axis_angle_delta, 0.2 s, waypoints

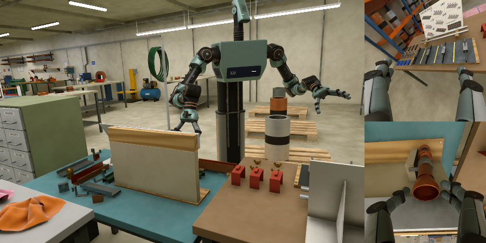R 525 -479 265, 29 -25 -93, 65 76 0, 63, tips 0 -40 145, 12 39 146, -12 40 147. L 535 287 366, 91 -14 -39, -34 -79 -52, 126, tips 0 75 145, 12 -74 147, -12 -74 147. Base. Camera 1588 -693 614, -96 18 -23, 20 98 -6

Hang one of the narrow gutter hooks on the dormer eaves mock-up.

right position: -0.1 0.0 0.1; rotation: -0.26 -0.96 -0.05 0.3; gripper: 6.9; thumb: 0.0 -0.3 0.0; index: 0.0 0.4 0.0; middle: 0.0 0.2 0.0
left position: -0.1 0.0 0.1; rotation: 0.85 -0.52 -0.03 0.2
base: 0.0 0.0 0.0
